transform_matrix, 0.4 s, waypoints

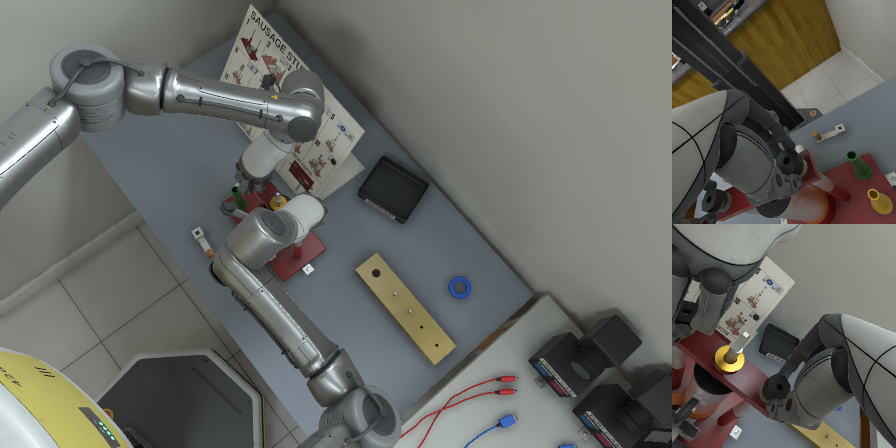R 581 11 264, -1 0 -100, 100 -5 -1, 15, tips 15 28 134, 16 72 136, 7 47 80, -11 44 71. L 604 141 264, 0 -1 -100, 100 -6 0, 26, tips 15 -29 134, 26 -72 135, 7 -72 135, -11 -43 71. Base. Camera 321 -219 1340, 27 15 -95, 65 -76 7
right matrix: 0.052 0.999 -0.006 0.581 0.999 -0.052 0.002 0.011 0.002 -0.006 -1.000 0.264; gripper: 0.015; thumb: 0.015 0.028 0.134; index: 0.016 0.072 0.136; middle: 0.007 0.047 0.080; ring: -0.011 0.044 0.071
left matrix: 0.056 0.998 0.001 0.604 0.998 -0.056 -0.009 0.141 -0.009 0.001 -1.000 0.264; gripper: 0.026; thumb: 0.015 -0.029 0.134; index: 0.026 -0.072 0.135; middle: 0.007 -0.072 0.135; ring: -0.011 -0.043 0.071
base: 0.000 0.000 0.000

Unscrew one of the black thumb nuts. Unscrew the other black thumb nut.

right matrix: -0.312 0.950 0.000 0.582 0.950 0.312 0.000 0.011 0.000 -0.001 -1.000 0.264; gripper: 0.000; thumb: 0.016 0.045 0.129; index: 0.019 0.055 0.130; middle: 0.007 0.047 0.077; ring: -0.011 0.044 0.068
left matrix: -0.311 0.951 0.001 0.604 0.951 0.311 0.002 0.141 0.001 0.001 -1.000 0.263; gripper: 0.008; thumb: 0.016 -0.042 0.131; index: 0.025 -0.065 0.134; middle: 0.007 -0.065 0.133; ring: -0.011 -0.043 0.069
